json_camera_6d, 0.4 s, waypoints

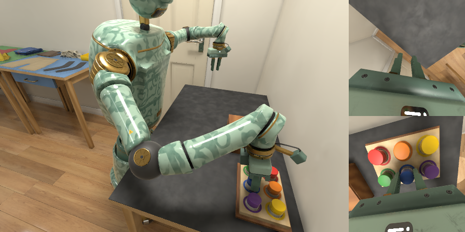R 239 195 509, 14 85 51, -30 53 -80, 33. L 254 -297 1061, -2 82 57, -98 11 -18, 24. Base. Camera 1298, 1 -83 -56
{"right": {"position": [0.239, 0.195, 0.509], "rotation": [0.945, 0.042, -0.323, -0.296, 0.526, -0.797], "gripper": 0.033}, "left": {"position": [0.254, -0.297, 1.061], "rotation": [0.208, 0.558, -0.803, -0.978, 0.105, -0.180], "gripper": 0.024}, "base": [0.000, 0.000, 0.000]}

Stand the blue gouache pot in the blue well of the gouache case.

{"right": {"position": [0.239, 0.200, 0.512], "rotation": [0.945, 0.042, -0.323, -0.296, 0.526, -0.797], "gripper": 0.028}, "left": {"position": [0.254, -0.297, 1.061], "rotation": [0.208, 0.558, -0.804, -0.978, 0.105, -0.180], "gripper": 0.024}, "base": [0.000, 0.000, 0.000]}
